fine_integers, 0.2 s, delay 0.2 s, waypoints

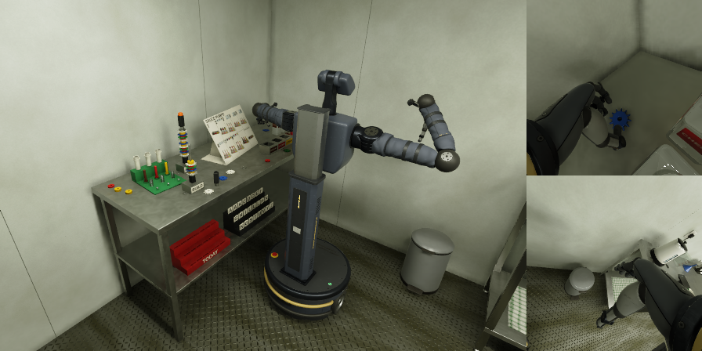R 330 -430 1085, 0 0 -100, 87 -50 0, 96, tips 15 -12 123, 21 106 124, 4 106 125, -13 107 122, -28 104 102. L 555 758 842, 31 -11 -94, -35 -94 0, 30, tips 16 -16 107, 16 -78 107, 6 -44 74, -10 -40 66, -22 -39 60. Base. Camera -1347 -648 1613, 71 53 -46, 61 -79 2
33025,-42957,108461,-27200,-15709,41,9600,1494,-1206,12306,2110,10565,12424,395,10632,12532,-1254,10668,12163,-2815,10436,10223,55470,75778,84212,29936,-5392,5090,3026,1611,-1552,10722,1628,-7803,10720,647,-4354,7372,-967,-4019,6586,-2166,-3879,5989,0,0,0

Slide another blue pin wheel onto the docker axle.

32999,-43015,108473,-27201,-15708,39,9600,1492,-1200,12307,2112,10562,12425,393,10631,12533,-1256,10666,12164,-2816,10434,10224,55235,75892,83367,29938,-5411,5074,2976,1606,-1549,10720,1628,-7821,10813,648,-4355,7382,-975,-4115,6517,-2150,-3877,5997,-11,0,5
